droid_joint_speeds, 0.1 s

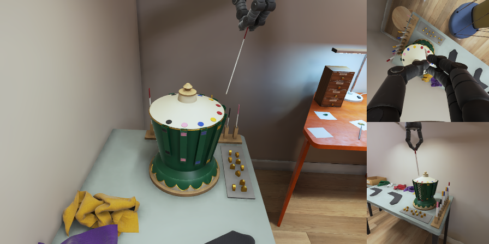R joints 141 22 -113 112 -70 39 24, 646 -20 519, 7 1 -100, -89 44 -6, 0, tips 0 -8 175, 15 7 177, -15 5 176. Torso joints 719. Base. Camera 371 604 619, 51 -69 -52, -79 -61 3

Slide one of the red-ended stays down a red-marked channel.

[-0.11, -0.02, 0.09, 0.22, 0.12, -0.20, 0.34, 1.00, 0.000, 0.000, 0.000, 0.000, 0.000, 0.000, 0.000, 0.000, 0.000, 0.007, 0.000, 0.000, 0.00]
